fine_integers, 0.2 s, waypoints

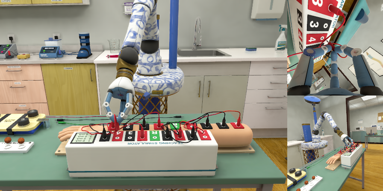R 720 -119 987, 75 -13 -65, 64 -12 76, 7, tips 0 -19 146, 10 1 142, -6 0 141. Base. Camera 1356 -24 1297, -94 -1 -34, -1 100 -2
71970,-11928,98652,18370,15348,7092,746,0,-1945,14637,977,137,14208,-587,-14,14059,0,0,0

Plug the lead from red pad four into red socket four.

71337,-11818,97876,18370,15347,7092,0,0,-1841,14638,-142,79,13659,586,-208,13330,-1,-5,-1
